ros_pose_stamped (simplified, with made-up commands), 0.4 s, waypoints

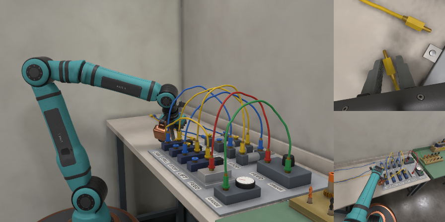R 463 63 22, 16 32 -93, 90 -44 1, 24. Camera 443 -1340 453, -2 98 -21, 100 1 -2
pose: {position: {x: 0.4628, y: 0.0635, z: 0.0222}, orientation: {x: -0.832, y: -0.523, z: -0.157, w: 0.096}}
gripper: {position: 0.0241}

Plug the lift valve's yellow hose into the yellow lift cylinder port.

pose: {position: {x: 0.4636, y: 0.0654, z: 0.0162}, orientation: {x: -0.832, y: -0.523, z: -0.158, w: 0.096}}
